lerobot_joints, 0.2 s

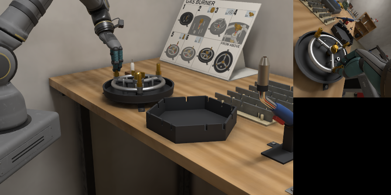R joints 38 38 41 86 -48 96 147, 447 -152 944, 0 0 -100, -71 -71 0, 5, tips 13 30 104, 19 49 106, 3 47 105. Torso joints 524. Base. Camera -659 -649 1255, 89 32 -33, 33 -94 -2
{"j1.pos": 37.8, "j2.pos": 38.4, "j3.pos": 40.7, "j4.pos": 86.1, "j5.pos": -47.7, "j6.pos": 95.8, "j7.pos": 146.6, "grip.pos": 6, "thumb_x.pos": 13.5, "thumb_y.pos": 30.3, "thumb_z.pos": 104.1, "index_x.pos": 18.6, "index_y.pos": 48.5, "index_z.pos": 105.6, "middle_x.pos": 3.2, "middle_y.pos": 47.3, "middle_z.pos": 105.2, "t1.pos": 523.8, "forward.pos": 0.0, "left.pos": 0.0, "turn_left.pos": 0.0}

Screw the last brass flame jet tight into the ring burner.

{"j1.pos": 37.1, "j2.pos": 39.3, "j3.pos": 39.9, "j4.pos": 84.4, "j5.pos": -46.3, "j6.pos": 97.1, "j7.pos": 148.8, "grip.pos": 9, "thumb_x.pos": 13.2, "thumb_y.pos": 29.8, "thumb_z.pos": 103.9, "index_x.pos": 18.6, "index_y.pos": 50.5, "index_z.pos": 105.6, "middle_x.pos": 3.2, "middle_y.pos": 49.3, "middle_z.pos": 105.2, "t1.pos": 523.8, "forward.pos": 0.0, "left.pos": 0.1, "turn_left.pos": 0.0}
